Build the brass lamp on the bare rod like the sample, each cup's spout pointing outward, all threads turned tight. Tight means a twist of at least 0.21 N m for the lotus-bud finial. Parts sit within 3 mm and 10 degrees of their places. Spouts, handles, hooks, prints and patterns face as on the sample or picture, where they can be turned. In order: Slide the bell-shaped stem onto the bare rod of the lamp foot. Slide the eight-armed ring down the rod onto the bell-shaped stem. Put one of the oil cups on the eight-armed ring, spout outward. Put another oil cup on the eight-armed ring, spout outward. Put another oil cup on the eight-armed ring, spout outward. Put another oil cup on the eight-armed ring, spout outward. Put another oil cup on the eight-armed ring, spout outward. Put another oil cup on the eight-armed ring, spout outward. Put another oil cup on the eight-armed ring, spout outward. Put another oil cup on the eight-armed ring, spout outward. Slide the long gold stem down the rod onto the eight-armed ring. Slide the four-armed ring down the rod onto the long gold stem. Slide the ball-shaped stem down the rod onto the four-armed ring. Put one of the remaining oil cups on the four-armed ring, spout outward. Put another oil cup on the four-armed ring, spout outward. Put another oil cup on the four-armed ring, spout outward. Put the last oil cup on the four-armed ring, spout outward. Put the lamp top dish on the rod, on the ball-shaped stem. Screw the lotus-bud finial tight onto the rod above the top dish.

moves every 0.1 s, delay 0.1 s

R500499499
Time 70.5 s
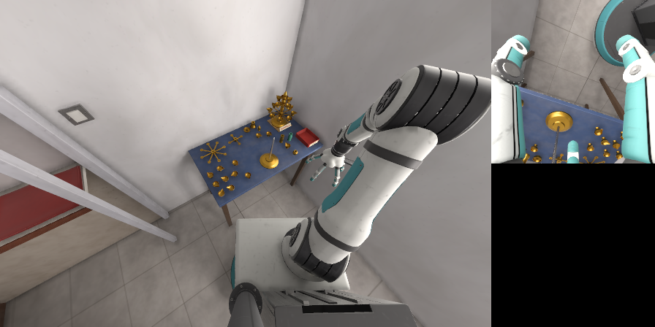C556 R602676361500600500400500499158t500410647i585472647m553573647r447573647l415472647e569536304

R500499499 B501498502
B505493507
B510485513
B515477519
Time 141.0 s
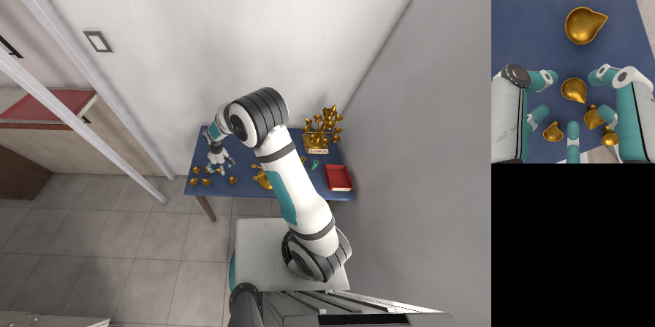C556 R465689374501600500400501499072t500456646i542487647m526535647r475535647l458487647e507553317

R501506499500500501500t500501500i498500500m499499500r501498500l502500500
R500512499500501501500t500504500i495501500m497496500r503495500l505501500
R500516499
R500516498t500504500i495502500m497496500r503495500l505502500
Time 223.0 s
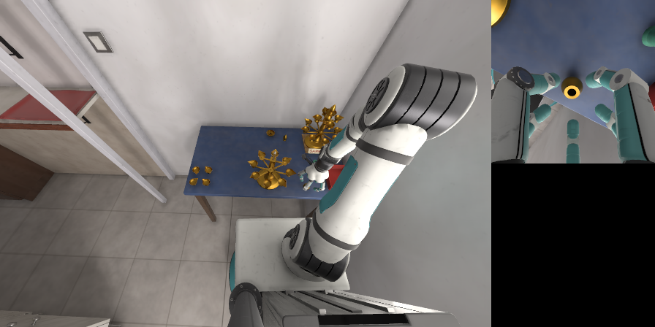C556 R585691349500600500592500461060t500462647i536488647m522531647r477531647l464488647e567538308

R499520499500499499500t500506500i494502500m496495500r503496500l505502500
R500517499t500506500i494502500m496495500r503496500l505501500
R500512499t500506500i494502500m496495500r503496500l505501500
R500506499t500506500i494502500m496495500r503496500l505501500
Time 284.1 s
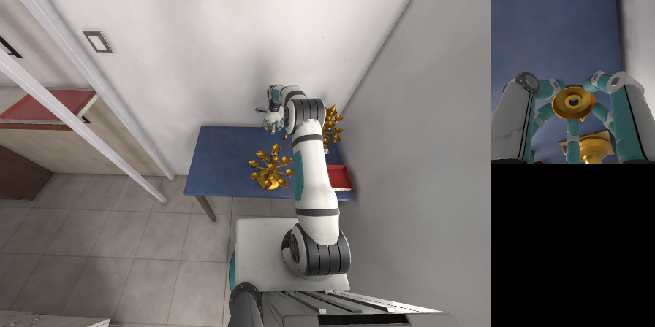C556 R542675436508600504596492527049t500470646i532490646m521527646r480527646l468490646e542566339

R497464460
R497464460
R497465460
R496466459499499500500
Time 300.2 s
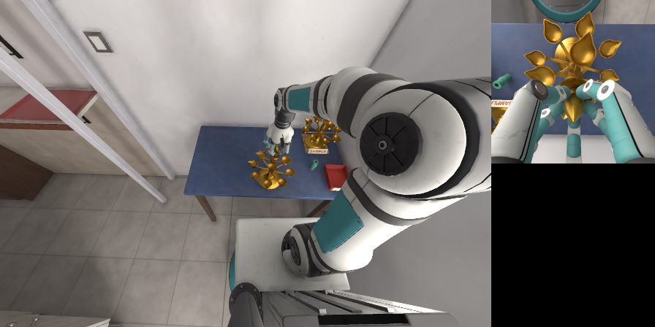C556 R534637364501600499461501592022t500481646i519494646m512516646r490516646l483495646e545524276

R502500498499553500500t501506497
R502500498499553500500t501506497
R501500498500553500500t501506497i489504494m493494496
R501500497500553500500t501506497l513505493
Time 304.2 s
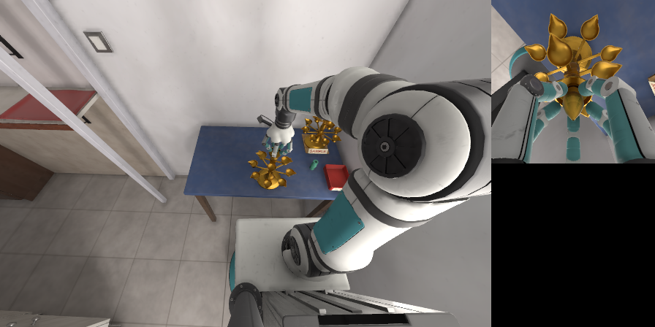C556 R534637363500600500599500516035t500475646i524492646m515521646r485521646l476492647e545523276

R501499499500448500500
R501500499500448500500
R501500499500448500500
R501499499500448500500
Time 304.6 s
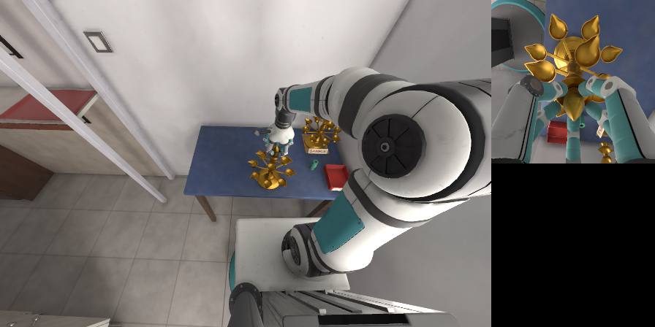C556 R534637363500600500557500582035t500475646i524492646m515521646r485521646l476492647e545523275

R501499499500448500500
R501499499500448500500
R501499500499448500500
R501499500499449500500
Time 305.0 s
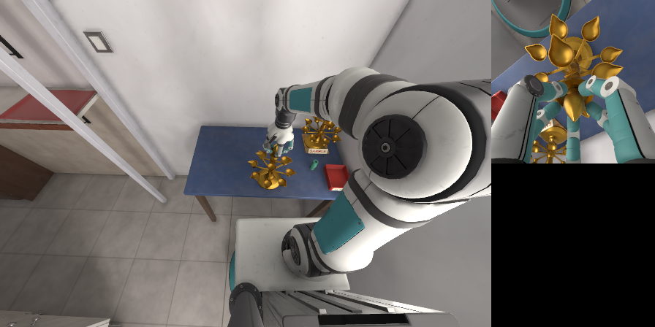C556 R534637363500600500482500598035t500475646i524492646m515521646r485521646l476492647e545523276

R501500499500449500500
R501500499500448500500
R501499499500448500500
R501499499500448500500
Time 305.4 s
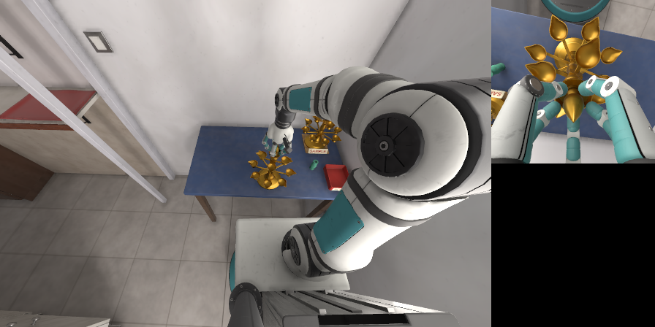C556 R534637363500600500418500557035t500475646i524492646m515521646r485521646l476492647e545524276

R501499499500448500500
R501499499500448501500
R501499499500448501500
R501499499500448500500
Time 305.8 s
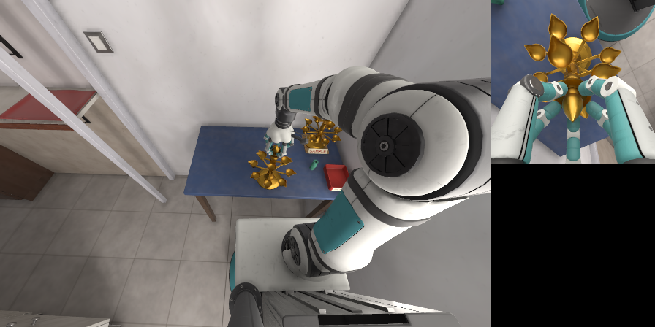C556 R534637363500600500402500481035t500475646i524492646m515521646r485521646l476492647e545524276

R501499499500448500500
R501500499500448500500
R502500500501450500500
R501499499501452500500
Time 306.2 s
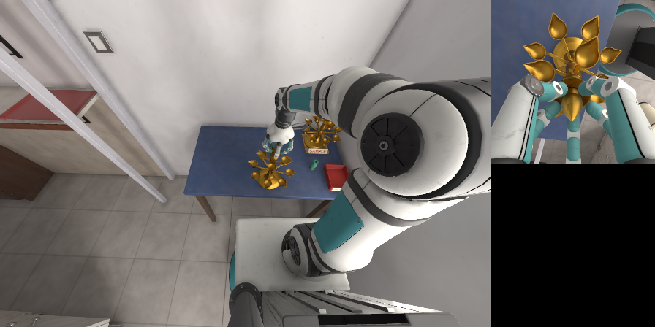C556 R534637363500600500444500417035t500475646i524492646m515521646r485521646l476492647e545524276

R501499499500459500500
R501499499500468500500
R501499500500481500500
R501499499500493500500
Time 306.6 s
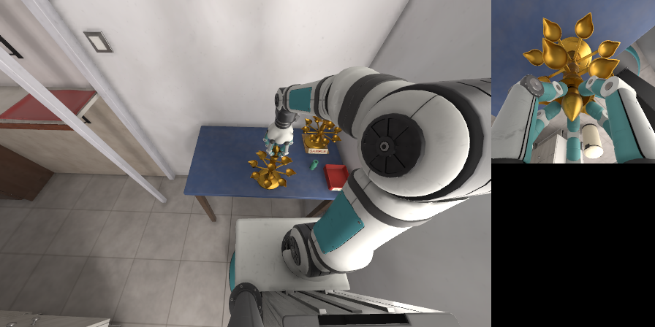C556 R534637363500600500489500401035t500475646i524492646m515521646r485521646l476492647e545524276

hold
hold
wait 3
R502500500
hold
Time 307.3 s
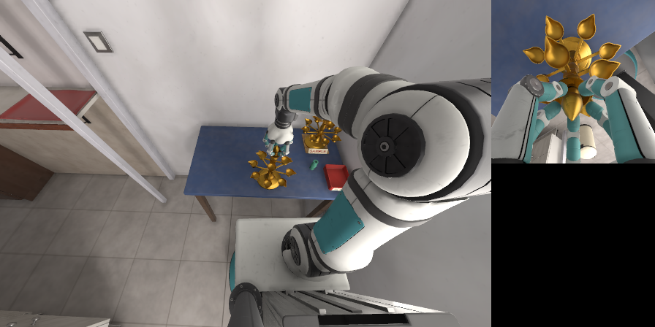C556 R534637363501600500490500400035t500475646i524492646m515521646r485521646l476492647e545524276

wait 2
Rt500502500i498501500m499499500r500499500l503501499
Rt500504500i496502500m498497500r502497500l506502499
Rt500504500i496502500
Rt500504500i495502500m497497500r502497500l504501500
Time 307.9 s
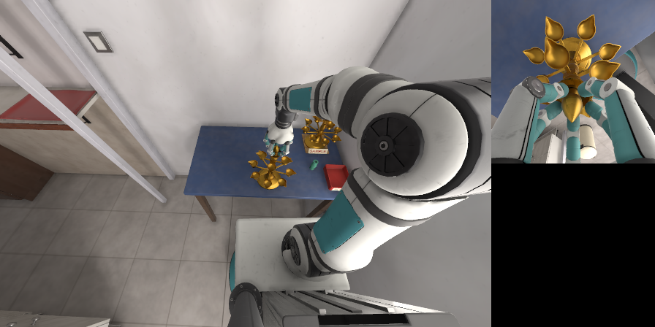C556 R534637363500600500490500400030t500478646i521493647m514519646r487519646l479493647e545524276

Rt500504500i495501500m497497500r502496500l499500500
Rt500504500i495501500m497497500r502497500
Rt500499500i497501500m498497500r501498500
Rt500499500i500500499m498496501r500501500
Rt500504498i495502497m498497498r503496498l505502498
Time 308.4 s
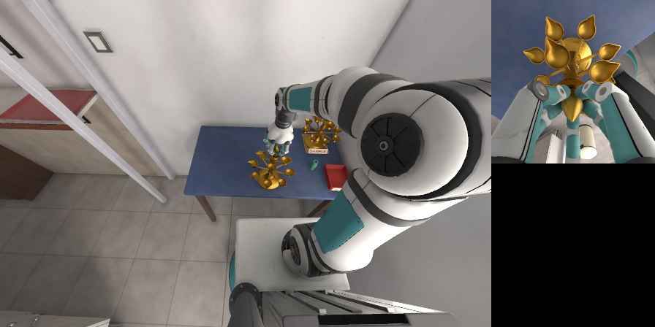C556 R534637363501600500490500400025t500479647i518494647m511515647r487517647l478493647e545524276

Rt500508497i490503495m496493495r506492495l510503496
R501500499500503501500m496494495
R501499499500513501500
R501499498500525500500
R501499498500536500500i491504495
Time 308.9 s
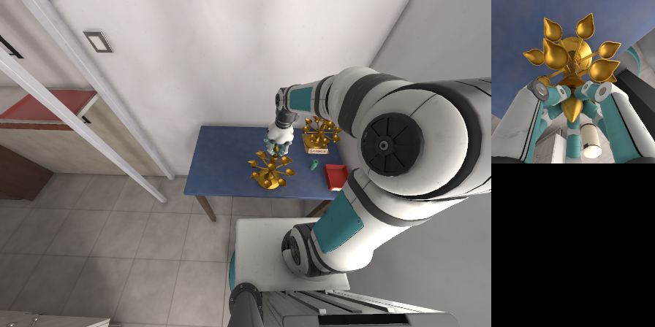C556 R534637363500600500476500403023t500481647i517494646m511515646r489517646l480494646e545524276

R501499498500544500500
R501499498500548500500t500507497i490504495m495493496r505491496l509503496
R501499498500550500500t500508496i489504494m494492495r506490495l510503495
R501499499500552500500t500509496i488505494r507489494l511503494
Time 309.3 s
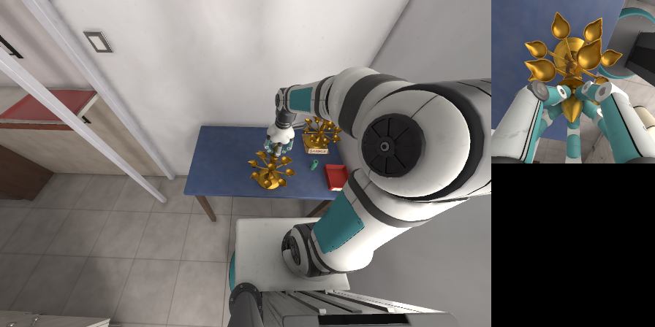C556 R534637363500600500421500439022t500481647i517494646m511515646r488517646l480494646e545523275

R501499499500552500500m494491494l512503494
R501499499500552500500
R501499499500552500500i488505493
R501499499500551500500
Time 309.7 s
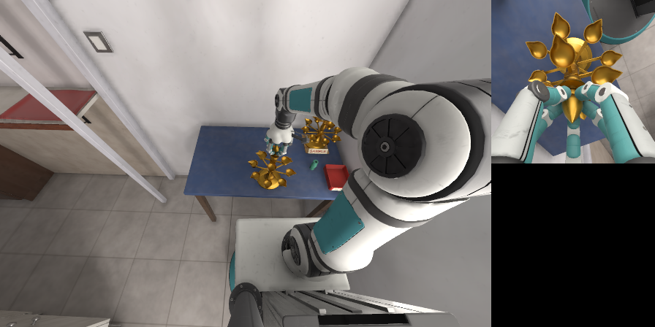C556 R534637363500600500401500513022t500482646i517495646m511515646r489517647l480494646e545523276

R501499499500551500500
R501499499500552501500
R501499499500552501500
R502499499500552500500
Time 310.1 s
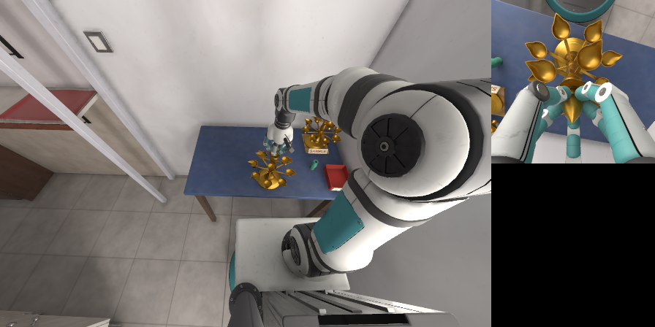C556 R534637363500600500439500579022t500482646i517495646m511516646r489517647l480494646e545524276

R502499499500552500500
R502499499500552500500
R502499499500552500500
R502499499500551500500
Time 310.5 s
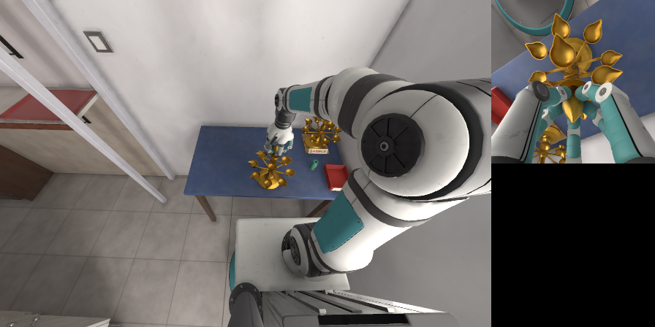C556 R534637363500600500514500599022t500482646i517495646m511516646r489517646l481495646e545524276

R502499499500551500500
R502499499500552500500
R502499499500552500500m493492495r506488493l510503495
R502499499500552500500
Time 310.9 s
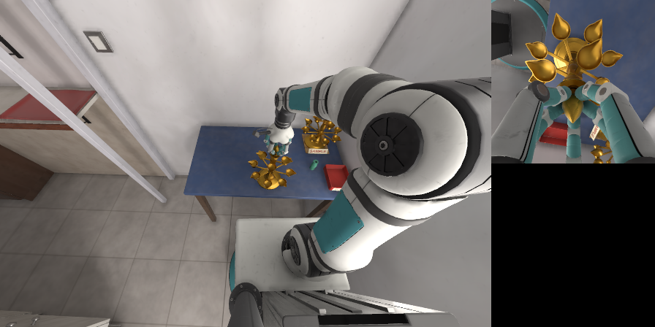C556 R534637363500600500580500560022t500482647i517495646m511515646r489517646l481495646e545524276

R502499498500552500500
R502499498500552500500
R502499498500551500500
R502499498500551500500
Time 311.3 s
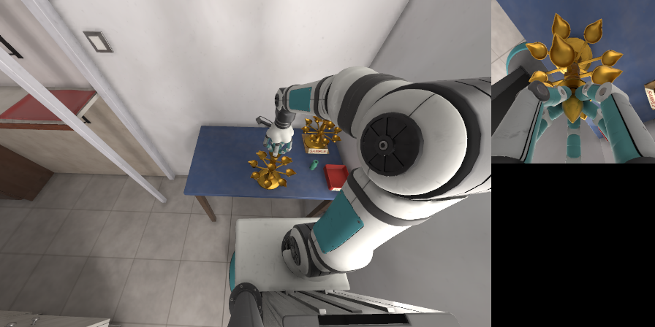C556 R534637364500600500599500486022t500482647i517495646m511515646r489517646l481494646e545524276

R502499498500551500500t501509495i488506493
R502499498500549500500
R502499498500545500500
R502499498499537500500
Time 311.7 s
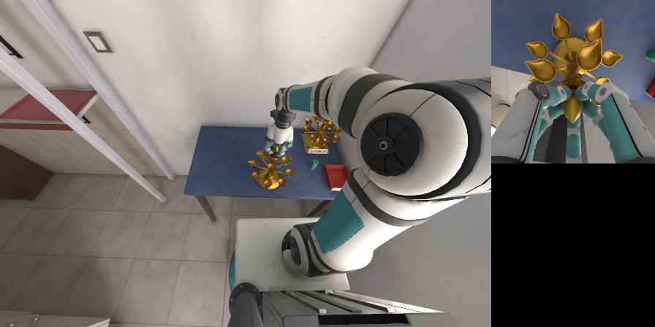C556 R534637364500600500563500422022t500482646i517495646m511515646r489517646l480494646e545524276

R502499498499526500500
R501499498500513500500
hold
hold
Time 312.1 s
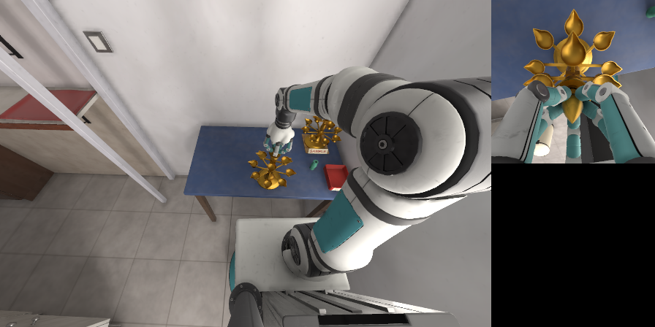C556 R534637364500600500534500406022t500482646i517495646m511515646r489517646l480494646e545524276

Rt501508496i489506494m494493496r506490494l510503495
Rt500504498i495503497m497497498r503495497l504501498
Rt500499500i500499500m500500499r500500501l499500500
Rm500501500r500501500
Ri501500500m500501500r500501500
Rt500500499m501501500r499501500l499500500
Rt500498500i502500500m501502500r499501500l498500500
Rt500494500i506499500m503504500r497504500l495498500
Rt500494500i507498499r497503500
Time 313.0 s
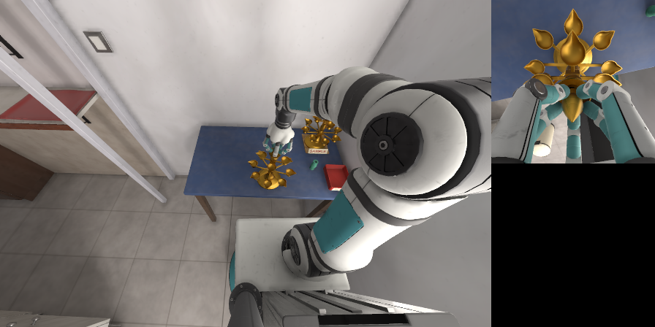C556 R534637363500600500535500406030t500477647i521494647m513518646r487519647l477493646e545524276

Rt500496500i504498500l498499500
Rt500499500
R501499499500492500500l501500500
R501499499500481500500m501500500
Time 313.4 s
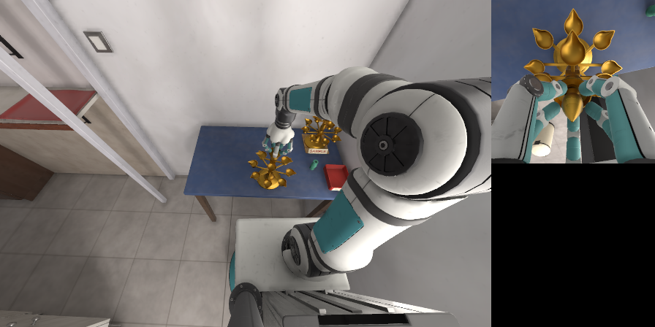C556 R534637363500600500539500408036t500474647i525492647m514521646r485521647l475492646e545524276

R501499499500470500500
R501499499500460500500
R501499499500453501500
R501499499500450501500
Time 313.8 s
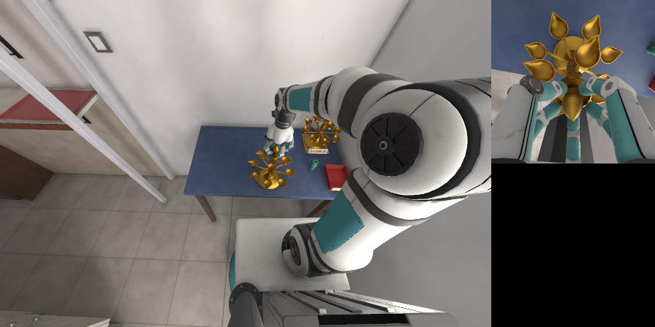C556 R534637363500600500583500444036t500474647i525492647m515521646r485521647l475492646e545524276

R501499499500449500500
R501499499500448500500
R501499499500448500500
R501499499500449500500
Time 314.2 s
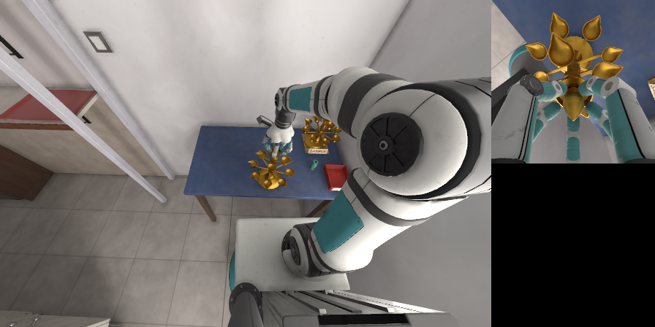C556 R534637363500600500598500519036t500474647i525492647m515521646r485521647l475492646e545524276

R501499499500449500500
R501499499500448500500
R501500499500448500500
R501500499500449500500
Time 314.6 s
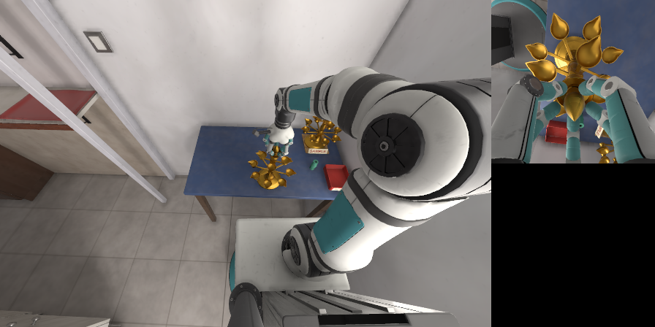C556 R534637363501600500556500583036t500474647i525492647m515521646r485521647l475492646e545524276

R501499500500449500500
R501499500500448500500
R501499499500448500500
R501499499500448500500
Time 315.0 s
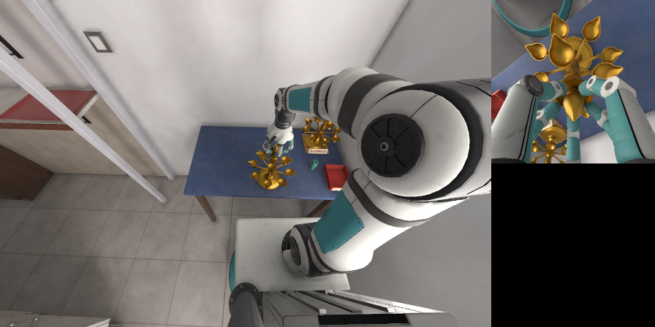C556 R534637363501600500480500598036t500474647i525492647m515521646r485521647l475492646e545523275

R501499499500448500500
R501500499500449500500
R501500499500449500500
R502499499500448500500
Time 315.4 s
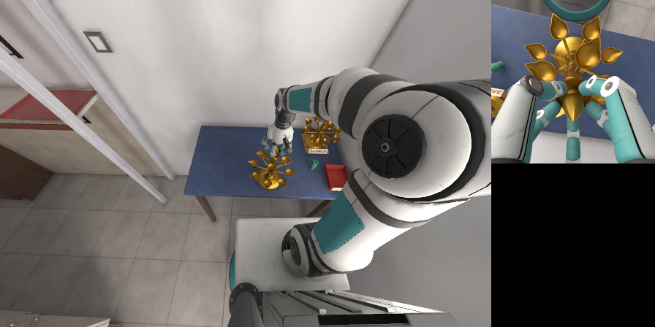C556 R534637363500600501417500555036t500474647i525492647m515521646r485521647l475492646e545523275

R502499499500448500500
R501499499500449500500
R501499499500449500500
R501499499500448500500
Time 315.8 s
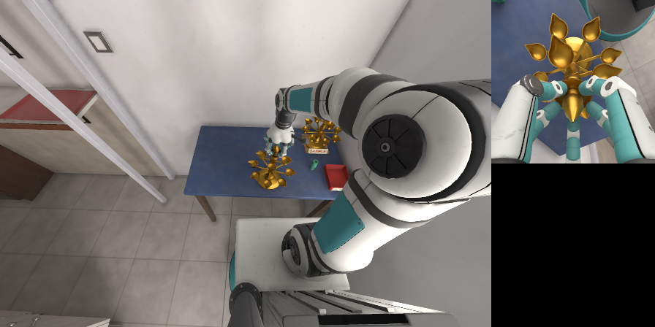C556 R534637363500600500402500480036t500474647i525492647m515521646r485521647l475492646e545523275

R501499499500448500500
R501500499500449500500
R501500500500450500500
R501499500500452500500
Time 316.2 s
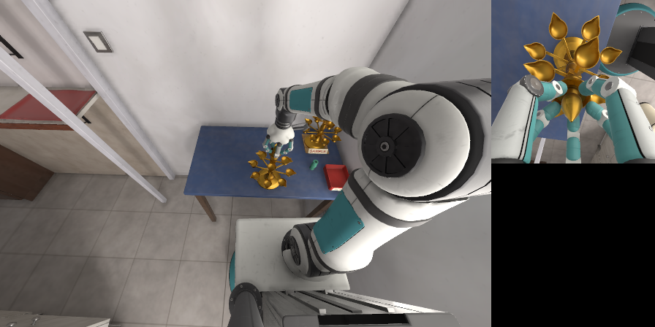C556 R534637363500600500444500417036t500474647i525492647m515521646r485521647l475492646e545524276

R501499499500460500500
R501499499500469500500
R501499499500481501500
R501499499500492501500
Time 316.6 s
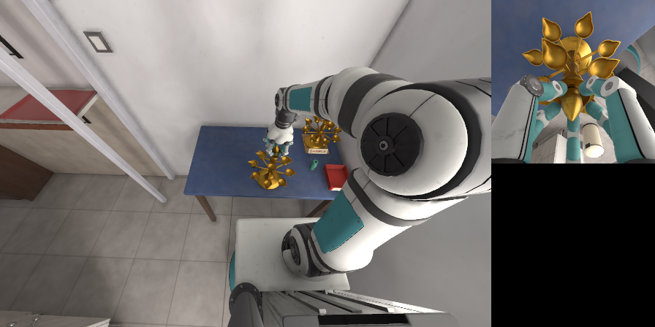C556 R534637363499600499489499401036t500474647i525492647m515521646r485521647l475492646e545524276

hold
hold
Rt500503500i497501500m499499500r502497500l502500500
Rt500505500i495502500m497497500r503495500l504501500
Rt500505500i495502500l504501500
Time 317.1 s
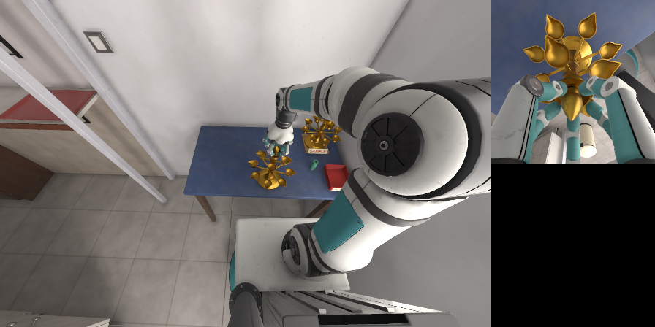C556 R534637363499600499491499400034t500475647i524492647m515520646r486520647l476492646e545524276

Rt500505500i494502499m497496500r503495499l505502500
Rt500505500i494502500m498496500r504495500l505502500
Rt500500499i495502500m498496500l501500500
Rt500499499i500500499m497496500r500500499
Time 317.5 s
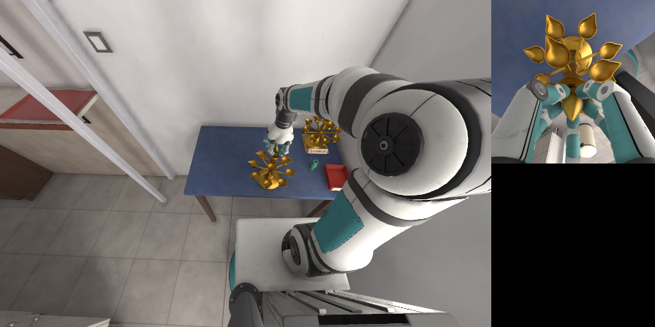C556 R534637363499600500490499400024t500480648i519494648m512516647r489516648l480494647e545524276

Rt500505498i495501497m498498499r503496497l505501498
Rt500509497i491503495m496495496r506492495l510503495
Rt500509497i489504495m496494496r507491495l511504495
R501499499501504500500m496494496
R501499499501513500500m496493496r506491495
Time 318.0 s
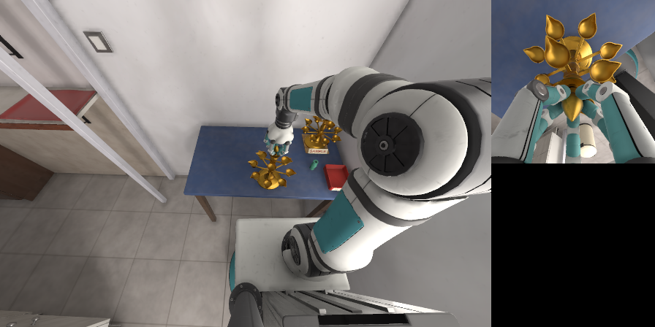C556 R534637363499600500488500401022t500480647i518494647m511515646r489516647l481494647e545523275

R501499499500524500500t500508496r506490494l511502495
R501499499500536500500i489504494m495493495
R501499499500545500500
R501499499500549500500t500509496i487504494m494492495r507488494l512502494
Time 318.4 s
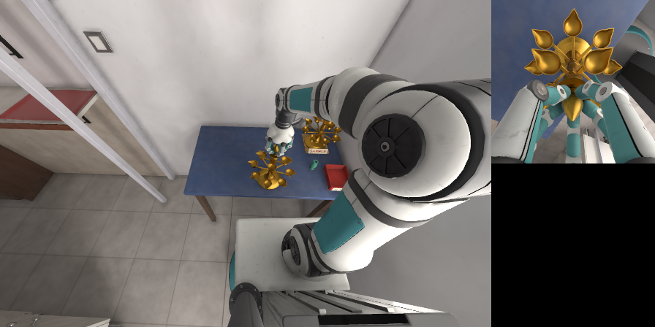C556 R534637363500600501441500419022t500481647i518494647m511515646r489516647l481494647e545523275

R501499499500551500500t500510495i486504493m493491494r507487493l513503493
R501499499500552500500
R501499499500552500500
R501499500500552500500m494490494
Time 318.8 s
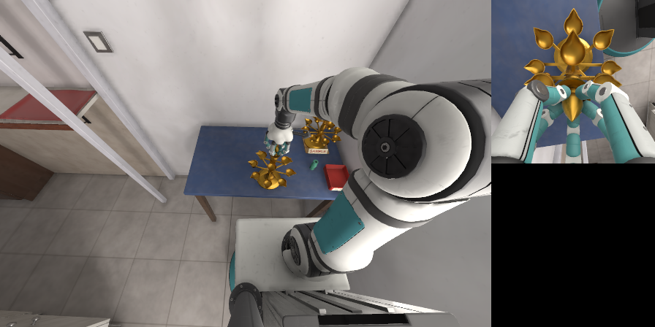C556 R534637363500600501401500484022t500481647i518494647m511515646r489515647l481494647e545523275

R502499500500552500500
R502499499500552500500
R502499499500552500500
R502499499500552500500
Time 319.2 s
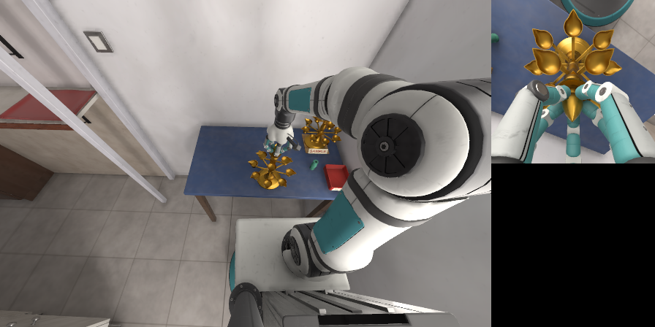C556 R534637363501600500420500559022t500481647i518494647m511515646r489516647l481495646e545523276

R502499499500552500500
R502499499500552500500
R502500499501552500500t500509496i487505493l513502494
R502500499501552500500
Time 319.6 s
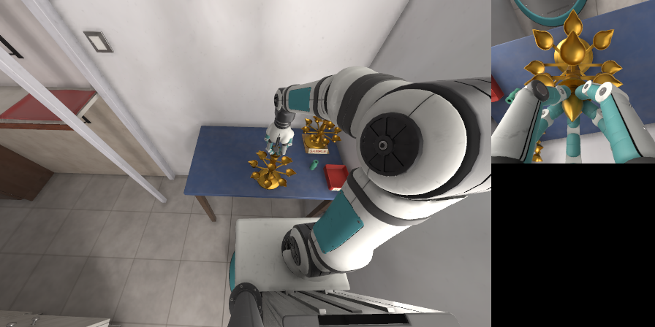C556 R534637364501600500486500599022t500481647i518494647m511515646r490515647l481495646e545524276

R502499499500552500500
R502500499500552500500
R502500499500552500500
R502499498500552500500
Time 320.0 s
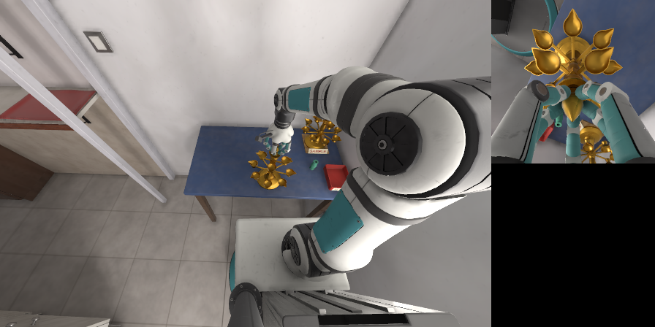C556 R534637364501600500560500580022t500481647i518494647m511515646r490515647l481494647e545524276

R502500498500552500500
R502500498500552500500
R502500498500552500500
R502500498500552500500
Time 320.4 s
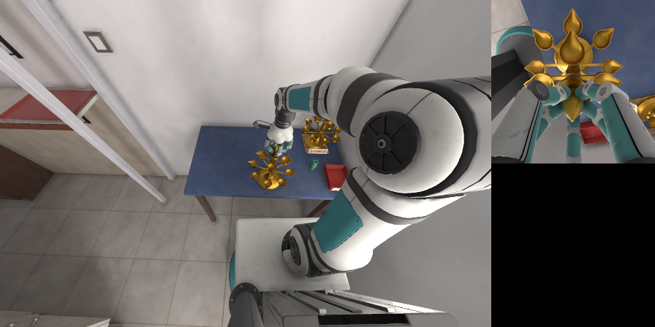C556 R534637364500600499599500513022t500481647i518494647m511515646r490515647l481494647e545524276

R502500498500552500500
R502500498500552500500
R502500498500552500500
R501500498500550500500
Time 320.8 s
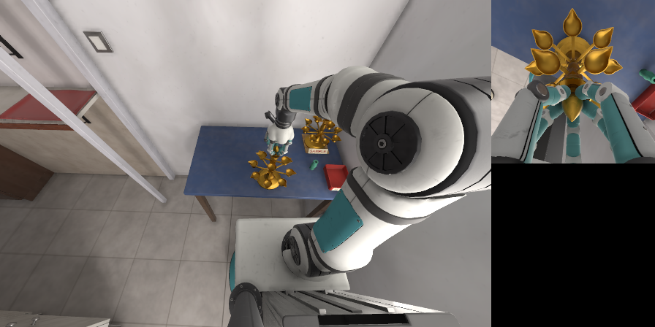C556 R534637363499600499579500439022t500481647i518494647m511515646r489515647l481494647e545524276

R501500498500545500500
R501500498500536500500
R501500498500526499500
R501500499500513499500
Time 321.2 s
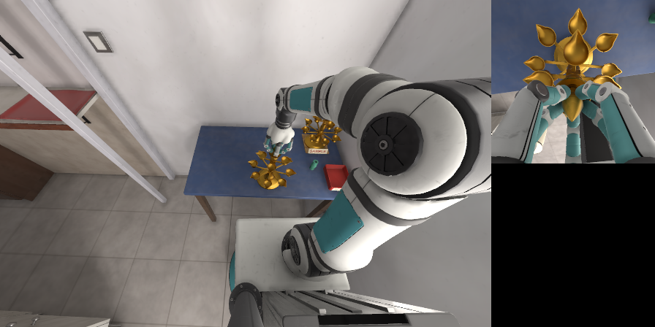C556 R534637363500600500534500406022t500481647i518494647m511515646r489515647l481494647e545524276

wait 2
Rt500506497i491504495m496494496r504491495l509501496
Rt500502499i498501499m499499499r501498499l502500499
Rt500499500i501500500m500501500r500501500l499500500
hold
Rt500499500i501500500m501500500r500501500l499500500
Rm501501500r499501500
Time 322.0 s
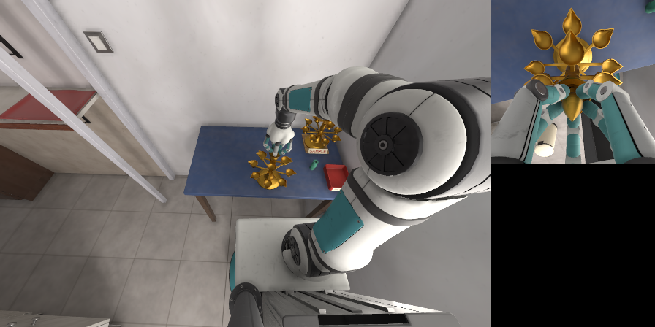C556 R534637363500600500532500405025t500478647i520494647m512516646r489517647l479494647e545524276

Rt500496500i503499500m503503500r497503500l497499500
R501499499t500494499i506498499m504505500r496505499l495498499
Rt500496499i505498499m503504500
Rr498502500l498499500
R501499499500497501500i501500500
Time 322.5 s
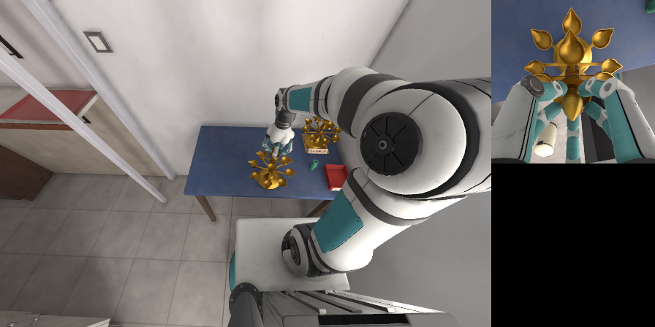C556 R534637363500600500532500405036t500473646i524492646m515520646r485521646l475492646e545524276

R501499499500487501500
R501499499501476500500
R501499500501464500500
R501499500501456500500
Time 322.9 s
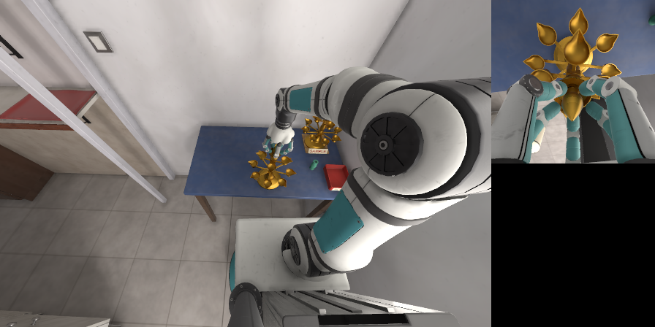C556 R534637363500600500556500417037t500474646i525492646m516521646r484521647l475492647e545524276

R501499500500451500500
R501499499500449500500
R501500499500448500500
R501500499500448500500
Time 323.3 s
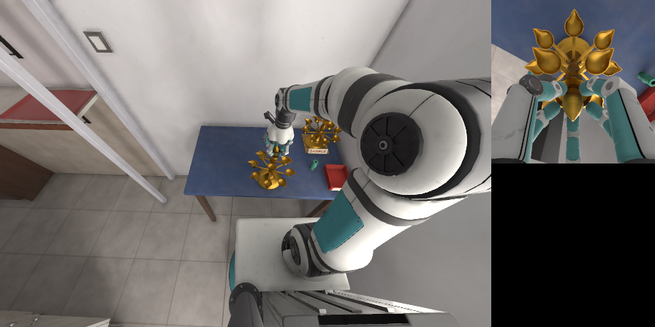C556 R534637363500600500597500477037t500474646i525492646m516521646r484521647l475492647e545524276

R501499499500448500500
R501499499500448500500
R501499499500448501500
R501499499500448501500
